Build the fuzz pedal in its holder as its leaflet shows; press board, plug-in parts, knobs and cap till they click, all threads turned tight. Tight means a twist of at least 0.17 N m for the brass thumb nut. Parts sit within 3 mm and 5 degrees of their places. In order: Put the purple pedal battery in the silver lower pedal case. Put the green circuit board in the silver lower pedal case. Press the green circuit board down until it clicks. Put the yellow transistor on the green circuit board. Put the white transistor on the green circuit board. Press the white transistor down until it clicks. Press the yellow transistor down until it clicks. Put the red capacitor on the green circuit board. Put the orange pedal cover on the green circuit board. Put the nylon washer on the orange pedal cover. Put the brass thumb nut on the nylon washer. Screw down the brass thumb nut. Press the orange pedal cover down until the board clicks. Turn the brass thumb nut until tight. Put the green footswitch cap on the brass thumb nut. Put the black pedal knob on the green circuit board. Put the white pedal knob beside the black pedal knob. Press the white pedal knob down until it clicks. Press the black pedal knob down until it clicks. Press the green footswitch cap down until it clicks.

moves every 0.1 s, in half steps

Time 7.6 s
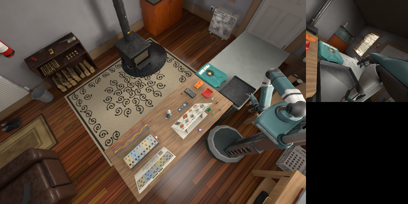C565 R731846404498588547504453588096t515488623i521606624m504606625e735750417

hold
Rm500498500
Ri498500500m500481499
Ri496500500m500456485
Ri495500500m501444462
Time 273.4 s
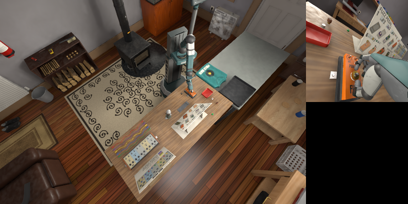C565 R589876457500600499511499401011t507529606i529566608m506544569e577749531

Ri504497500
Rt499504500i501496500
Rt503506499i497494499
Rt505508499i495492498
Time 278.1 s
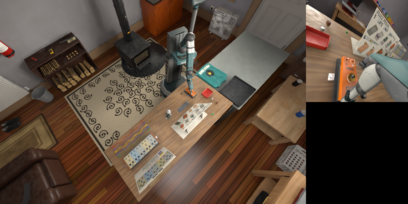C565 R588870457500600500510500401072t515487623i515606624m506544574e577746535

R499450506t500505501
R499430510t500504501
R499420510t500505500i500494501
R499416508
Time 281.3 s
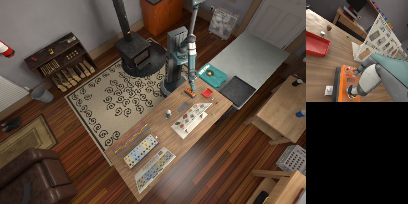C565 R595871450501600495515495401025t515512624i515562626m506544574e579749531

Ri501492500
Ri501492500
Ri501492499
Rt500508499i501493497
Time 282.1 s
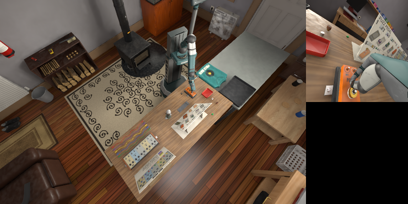C565 R595871450501600495515495401000t514531622i519538620m506544571e579749531

Rt502513496i502491496m500500497
Rt501499502i498514506m500500504
Rt501501502
R500504502t501502501i499513504
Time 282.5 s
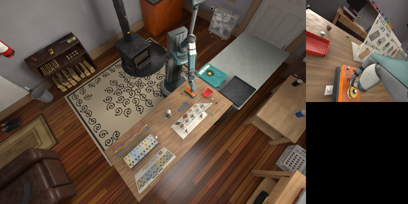C565 R595871450501600495515495401001t514531624i517549625m506544574e579749531

R500508502t500505501m500500501
R500512500t501505500i500501500
R500512500t500505500
R500512500t500505500
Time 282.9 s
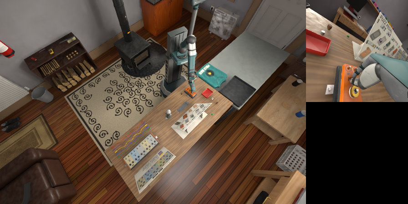C565 R595873451501600495515495401000t515536624i517552625m506543574e579750530

R500512500t500504500
R500516500t500505500i499499500
R500520498t500505500
R500522498
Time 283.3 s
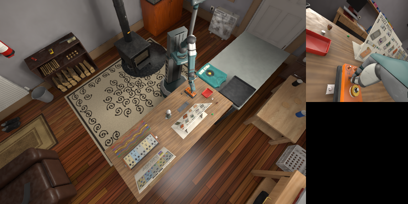C565 R595873451501600495515495401000t515539625i516552626m506543574e579750529

Rt502515494i503485494m500500498
Rt503527488i505474487m500500497
Rt505533483i506468482m500500497
Rt505531484i505471483m500500497
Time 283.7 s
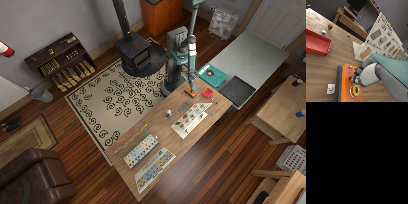C565 R595873451501600495515495401000t513541624i518548625m506544571e579750529

R498514496t505530484i506472483m500500497
R496494496t505525487i505477487m500500497
R496472498t504516492i504485492m500500497
R500452500t505508496i503493497m500500497
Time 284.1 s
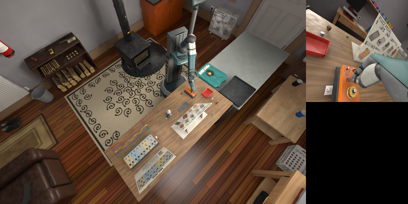C565 R595869451501600495515495401000t510542623i517548624m506544568e579749531

R500452502t504499499i502501500m500500497
R500474500t503499500i502502501m500500497
Rm500501498
Rm500501501
Rt501508497i501492497m500500503
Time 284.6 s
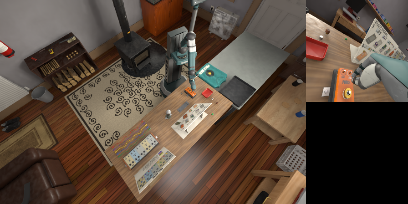C565 R595864451501600495515495401000t513540623i519551626m506544565e578746536

Ri501491496
Rt501502499i500501500
Rt500484504i498524505m500500503
Rt500461504i498547502m500500505
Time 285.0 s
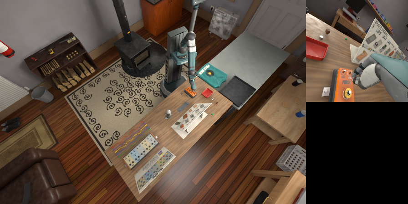C565 R595864451501600495515495401000t513539623i520555627m506544568e578746536

Rt501449500i497549498m500500506
Rt502458496
Rt502477496i498519495
Rt501491498m500500501
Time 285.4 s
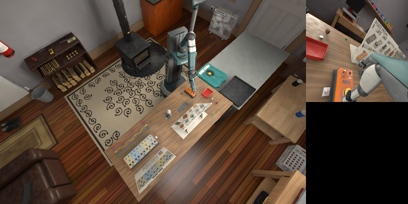C565 R595864451501600495515495401069t515489623i517601625m506544574e578746536

Ri499505498
hold
Rt500508502i499493502
R498504502t500512502i499483499
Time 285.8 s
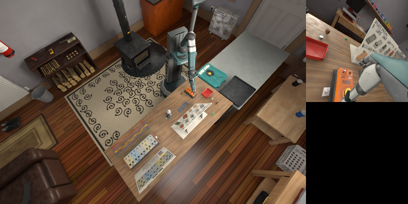C565 R595864451501600495515495401072t515488623i516605624m506544574e578746536

R496506502t500512501i500483498
R496508504502500500500t500512499i500487494
R497508506t500511494i501487484
R495508506502500500500t500512487i501489486
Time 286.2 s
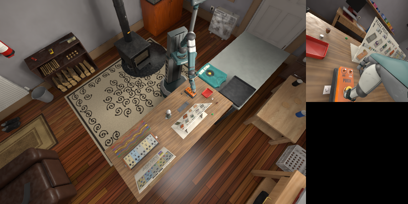C565 R594865452501600496514496401044t515504623i516583618m506544574e578746536

R492510505502502500500t501511484i501490490
R493510507t501510487i501491497
R495510506t501512493i500494499
R495510506502500500500t500506499i500499499
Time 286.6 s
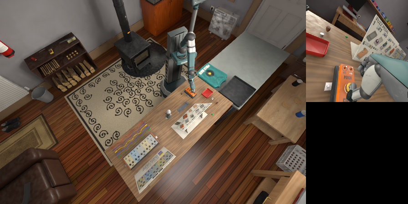C565 R593867453501600497513496401024t516518607i517571608m506544574e578746536

R493510507t500505498i501494497m500500499
R493510507502502500500t500502499i500499500m500500501
R493510507
R493510507t501501500i500501501m500500501
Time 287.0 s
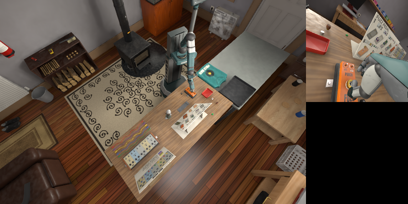C565 R591868455500600498512498401018t516523606i517569607m506544575e577746535

R495510506502500500500t501505499i501494498m500500498
R494510504t500500501i500499500m500500499
R494510504502502500500t500500501i500501501
R494508504t500499501m500500501
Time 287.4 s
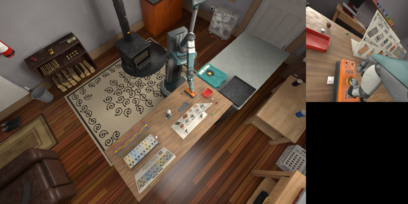C565 R590870456500600499512499401016t517525606i517567607m506544573e577747535

R494508504
R496508504
R496508504502500500500
R496506504
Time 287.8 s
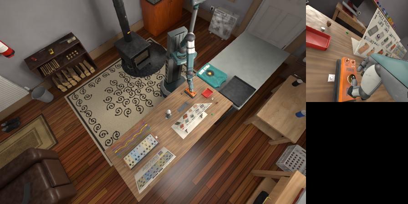C565 R589871457500600500511500401016t517525607i517569608m506544574e577747534

R496504504
R498504502500500500500
hold
hold
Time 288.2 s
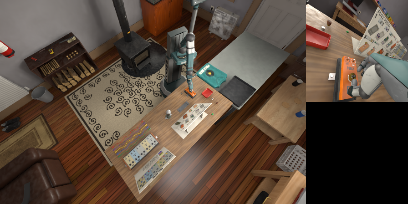C565 R589872457500600500511500401016t517525607i517569608m506544574e577747534

R498510500
R498520500
R500524498
R500522498
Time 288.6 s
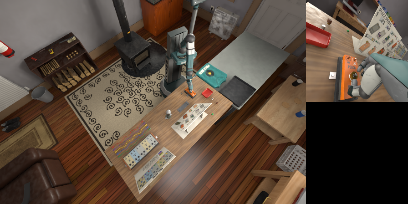C565 R589875457500600500511500401016t517525607i517569608m506544574e577748532

R500514500
R500506500
hold
hold
Rt500505500i500495500
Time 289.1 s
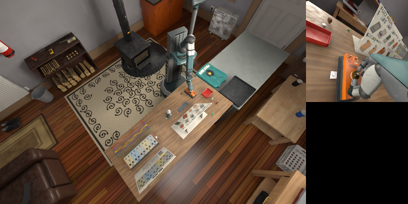C565 R589876457500600500511500401016t517525607i517569608m506544574e577749530

hold
Ri500495500
Ri500500499
Rt500502500
Rt500498499i500499499
Rt500499499i501495499m500500499
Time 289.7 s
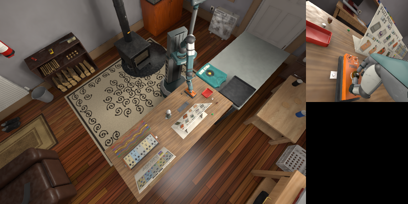C565 R589876457500600500511500401010t517530606i517566607m506544574e577749530

Rt500500499m500500497
Ri501495499
Rt500502499m500500497
Rt501503499i501495498m500500497
R500504502i501494498m500500497
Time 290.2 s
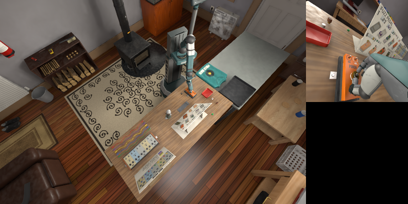C565 R589876457500600500511500401009t517530606i518564608m506544570e577749530

Rt501504499i501493498m500500497
Ri501493497m500500497
Rt501505498i501492497m500500497
Rt501506497m500500497
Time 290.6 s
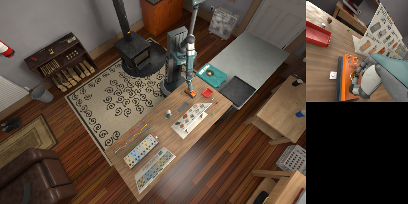C565 R589876457500600500511500401009t517530606i518564608m506544567e577749530

hold
Rm500501498
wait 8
Rt501504498i501497498m500500501
Rt500498500i500504500m500500502
Rt499497500i501505500m500500503
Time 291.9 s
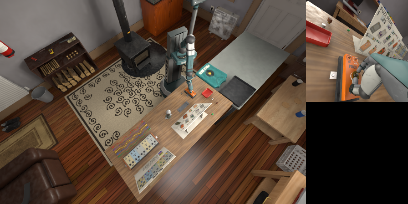C565 R589876457500600500511500401010t517530606i518565608m506545565e577749530

Rt495498500i505503500m500500503
Rt490500500i510499500m500500503
Rt487502500i512496500
Rt490503500i508495500m500500502
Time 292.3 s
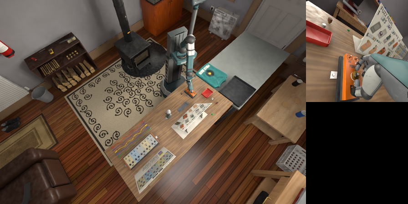C565 R589876457500600500511500401012t508529606i527566608m506545568e577749530

Rt497506499i502493499
Rt504509499i496491498
Rt507511498i494490497m500500501
Rt507507499
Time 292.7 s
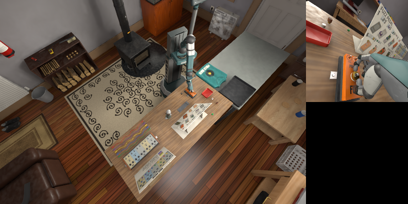C565 R589876457500600500511500401003t505535606i529561608m506545569e577749530

Rt507506498
Rt508505497i494493495
Rt509505497
Rt510505497i494493495
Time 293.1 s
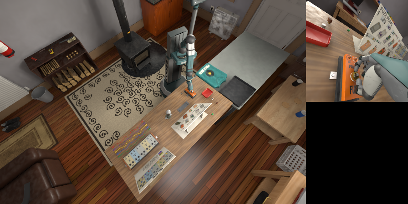C565 R589876457500600500511500401004t506534606i526562608m506545570e577749530

Rt511505497i495493496m500500501
Rt511505496i495493496
Rt512506496i496493497
Rt512506496
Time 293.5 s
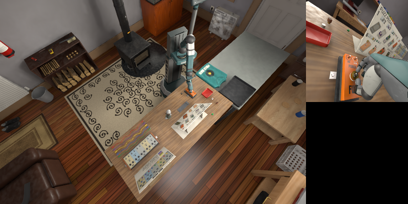C565 R588876457500600500511500401006t508533606i520563608m506545571e577749530

Rt509496500i498501500
Rt509495500i499505501
Rt506494500
Rt501497500i503505500
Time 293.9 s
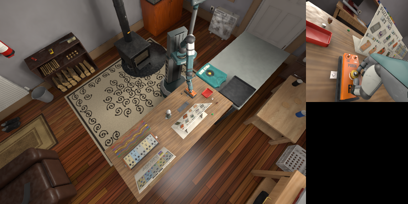C565 R589876457500600500511500401012t515529606i518567608m506545571e577749530

Rt493499500i508500500
Rt488502501i511497500
Rt488503500i510495500
R498502500t495505500i505494499
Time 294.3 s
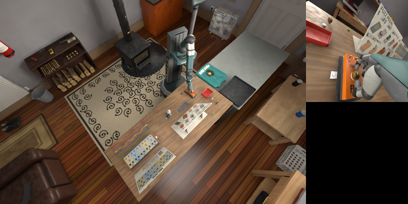C565 R589876457500600500511500401011t505529606i529565608m506545571e577749530

Rt502508499i499492498
Rt507511498i495490497
Rt508508498i494491497
hold
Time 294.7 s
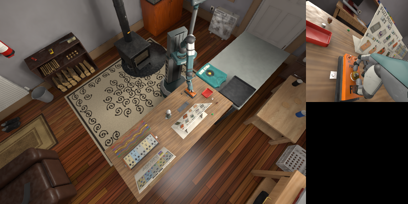C565 R589876457500600500511500401003t506535606i530561608m506545571e577749530

R500504500t507505498i494492496
Rt508505497i494493495
Rt510505497i494493496
Ri494493496
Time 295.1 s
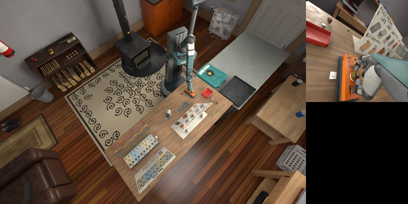C565 R589876457500600500511500401004t507534606i525562608m506545571e577749530

Rt511505496i495493496
Rt512506496i496493497
Ri497493497
R500506502t509496500i497501500
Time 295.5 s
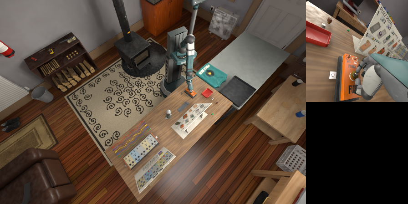C565 R588876457500600500511500401006t509533606i520563608m506545571e577749531

Ri498504500
Rt507495500i499506501
Rt503496500i502505500
Rt495498500i506501500
